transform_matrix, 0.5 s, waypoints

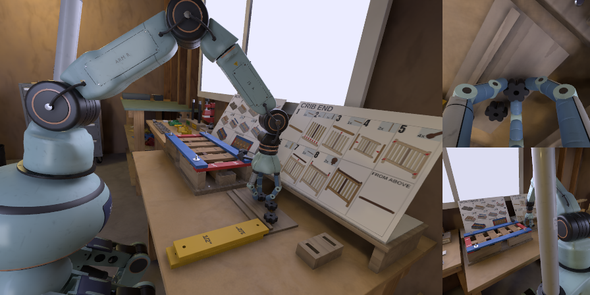R 493 -179 13, 0 0 -100, 100 7 0, 30, tips 0 -23 147, 20 11 147, -20 12 147. Base. Camera 81 -641 340, 45 85 -28, 89 -44 8
matrix: -0.074 0.997 0.001 0.493 0.997 0.074 0.002 -0.179 0.002 0.001 -1.000 0.013; gripper: 0.030; thumb: 0.000 -0.023 0.147; index: 0.020 0.011 0.147; middle: -0.020 0.012 0.147
base: 0.000 0.000 0.000

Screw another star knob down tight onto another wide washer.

matrix: -0.074 0.997 0.001 0.493 0.997 0.074 0.002 -0.179 0.002 0.001 -1.000 0.031; gripper: 0.012; thumb: 0.000 -0.013 0.143; index: 0.008 0.005 0.141; middle: -0.008 0.005 0.141
